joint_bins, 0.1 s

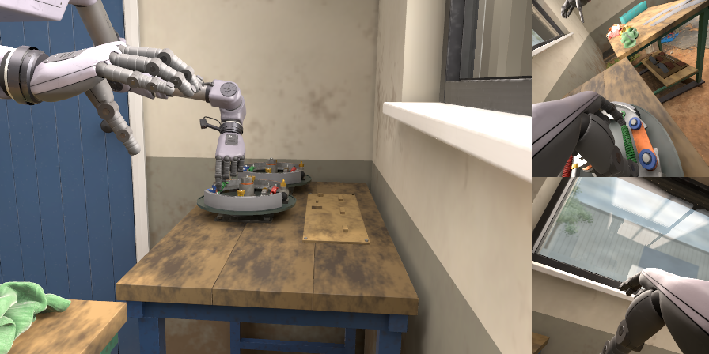R joints -37 8 140 6 -20 19, 381 -256 310, 70 26 -67, 71 -17 68, 96, tips 15 -12 123, 26 105 124, 5 106 125, -16 106 122, -40 102 103. L joints -11 48 94 81 -80 -83, 313 439 81, -7 5 -100, -15 99 6, 40, tips 14 -4 124, 23 -73 126, 5 -45 63, -12 -42 56, -28 -39 51. Torso joints 618. Base. Camera 572 -828 346, -11 98 -19, 99 11 0

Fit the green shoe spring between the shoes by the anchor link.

128 128 128 128 128 128 255 128 128 128 128 128 128 128 128 128 128 128 128 128 128 128 128 127 127 127 128 127 66 128 128 128 128 128 128 128 128 128 128 128 128 128 128 128 128 128 128 128
